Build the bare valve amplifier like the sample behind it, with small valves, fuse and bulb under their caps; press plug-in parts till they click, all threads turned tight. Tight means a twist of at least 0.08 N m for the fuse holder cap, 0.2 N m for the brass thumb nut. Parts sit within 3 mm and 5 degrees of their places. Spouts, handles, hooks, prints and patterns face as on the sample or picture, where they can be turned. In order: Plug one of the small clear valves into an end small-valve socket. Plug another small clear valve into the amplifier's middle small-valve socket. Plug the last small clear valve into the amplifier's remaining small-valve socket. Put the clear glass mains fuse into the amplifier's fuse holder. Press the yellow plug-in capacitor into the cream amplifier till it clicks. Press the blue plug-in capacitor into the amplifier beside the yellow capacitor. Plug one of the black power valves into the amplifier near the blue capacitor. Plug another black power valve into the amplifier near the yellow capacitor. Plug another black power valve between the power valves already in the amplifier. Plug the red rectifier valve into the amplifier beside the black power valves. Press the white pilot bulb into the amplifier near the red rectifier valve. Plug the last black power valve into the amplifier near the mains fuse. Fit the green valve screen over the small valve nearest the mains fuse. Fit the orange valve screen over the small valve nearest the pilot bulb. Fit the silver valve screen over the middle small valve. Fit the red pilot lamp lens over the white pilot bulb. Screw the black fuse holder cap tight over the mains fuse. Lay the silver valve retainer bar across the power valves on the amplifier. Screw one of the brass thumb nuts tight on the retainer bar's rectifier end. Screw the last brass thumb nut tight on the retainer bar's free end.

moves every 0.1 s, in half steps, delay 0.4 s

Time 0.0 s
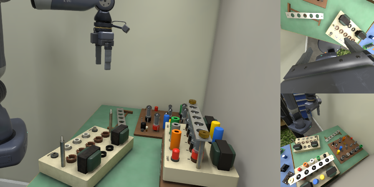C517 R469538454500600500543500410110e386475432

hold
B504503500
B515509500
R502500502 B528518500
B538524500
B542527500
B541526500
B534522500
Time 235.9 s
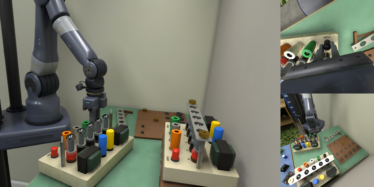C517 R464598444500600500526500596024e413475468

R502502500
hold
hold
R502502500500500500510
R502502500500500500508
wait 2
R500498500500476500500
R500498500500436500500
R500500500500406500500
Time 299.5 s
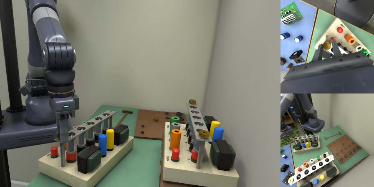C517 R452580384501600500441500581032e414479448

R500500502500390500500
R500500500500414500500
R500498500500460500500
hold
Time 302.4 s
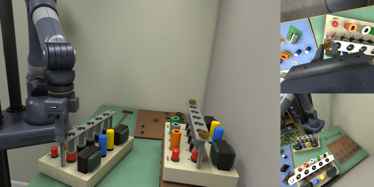C517 R452580384500600500510500600025e414479448

hold
hold
R501500504500516498500
R501500504500528498500
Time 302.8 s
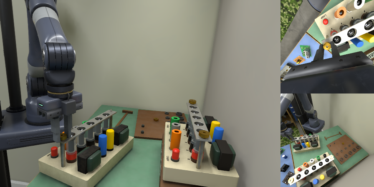C517 R452580384500600500560500580025e414479448

R499500506502520500500
R501500506502508500500
hold
hold
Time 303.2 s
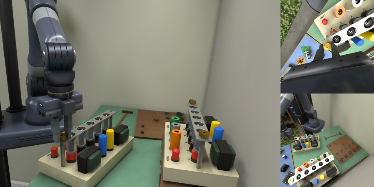C517 R452580384501600500565500576025e414479448

R501500504500500500510
R501500504500500500509
hold
R500498502
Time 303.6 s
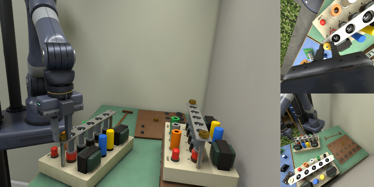C517 R452580384500600500572500569024e414479448

hold
hold
R500496502
R501476504
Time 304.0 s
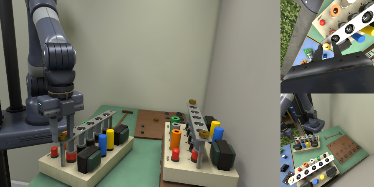C517 R452580384500600500572500569033e414479448

R507456511500498500500
R525456538500494500500
R545468567500490500500
R557484585500482500500
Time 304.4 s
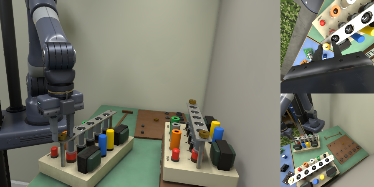C517 R452579385500600500572500569033e414479449

R561496587500474500500
R560506589502464500500
R560512591502456500500
R560514589500452498500
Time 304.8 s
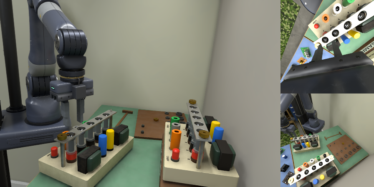C517 R459571395500600500568500574033e412477456

R562514591500450498500
R560514589500450500500
R560514589502450500500
R560514589502450500500
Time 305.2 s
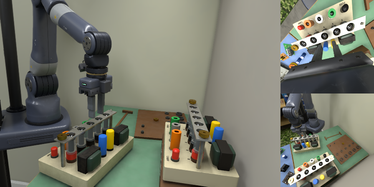C517 R473573414500600500544500590033e413476462

R562514589500450498500
R563514587500450498500
R562514589502450500500
R561514587502450500500
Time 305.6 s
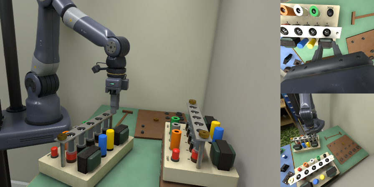C517 R486576434500600500507500600033e417476466

R562514589502450498500
R562514589500450498500
R561514587500450500500
R563516587502450500500
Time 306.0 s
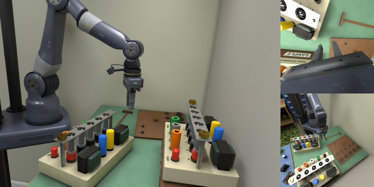C517 R500579454500600500470500595033e425478469

R563518587502452500500
R561524587500454498500
R557534585500458498500
R552548576502468500500
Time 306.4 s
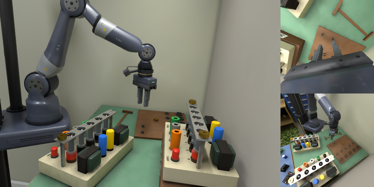C517 R513582474500600499436500577033e436482474

R544562565502476500500
R530566543500486498500
R513558520500494498500
R503532505
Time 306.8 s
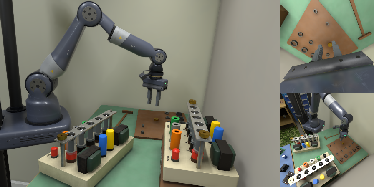C517 R526589493500600499414500552033e449490482

R500510500
hold
hold
hold
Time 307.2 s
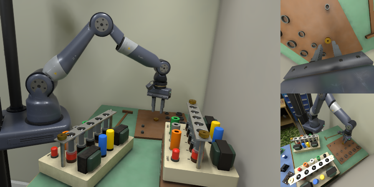C517 R532602502499600500410500543033e460499488

hold
R497498495
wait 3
R498520502500500500504
R495542503
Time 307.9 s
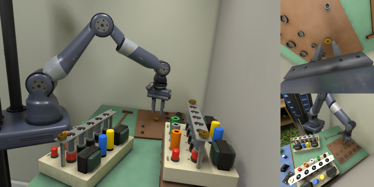C517 R532603501500600500410500544033e460499488

R496546501
R498536500
R498520500
hold
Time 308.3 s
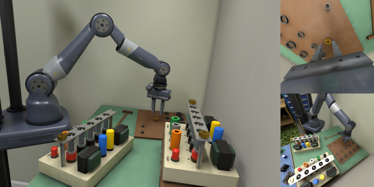C517 R532604501500600500410500544033e461500488

hold
hold
R500498500500500500494
hold
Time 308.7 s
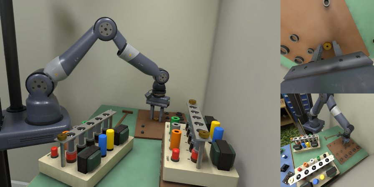C517 R532613502500600500410500544037e464503489

hold
R498498498500500500494
hold
R498498500500500498494
hold
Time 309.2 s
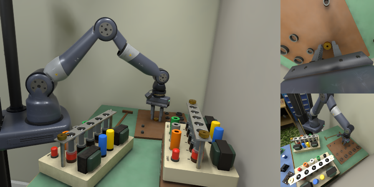C517 R532612502500600500410500544031e464503489

hold
hold
hold
hold
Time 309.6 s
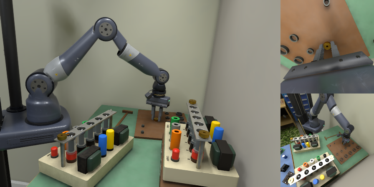C517 R532612502500600500410500544025e464503489

R498500498
R498488498
R498470498
R489448488500492500500
R474434472500476502500
R461434458500452500500
R460450454500428500500
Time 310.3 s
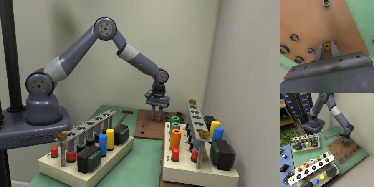C517 R532612502500600500410500544025e463503488

R463464459500416502500
R467472463500410502500
R466476465500408500500
R468480465500410500500
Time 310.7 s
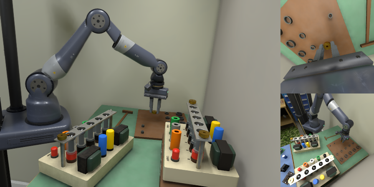C517 R527599496501600500403501525025e455494485

R468480465500408500500
R469480463498408500500
R467480463498408500500
R468482465500410500500
